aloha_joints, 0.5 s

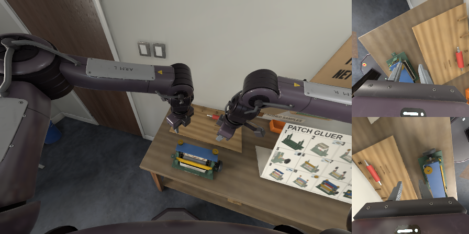R joints 111 55 -103 124 -82 0 102, 444 -208 1014, 22 0 -98, -81 56 -18, 44. L joints 114 10 -108 96 -69 12 -143, 486 -27 1013, 17 -6 -98, 63 -76 15, 44. Torso joints 740. Base. Camera 136 -3 1452, 69 0 -73, 0 -100 0
[1.987, 0.174, -1.892, 1.673, -1.209, 0.212, -2.503, 0.40, 1.933, 0.959, -1.799, 2.158, -1.436, 0.000, 1.780, 0.40, 0.740, 0.000, 0.000, 0.000]

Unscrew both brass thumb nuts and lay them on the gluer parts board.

[2.043, 0.074, -1.966, 1.638, -1.180, 0.437, -2.795, 0.40, 2.203, 0.866, -2.125, 2.191, -1.300, 0.285, 2.584, 0.40, 0.739, 0.000, 0.000, 0.000]
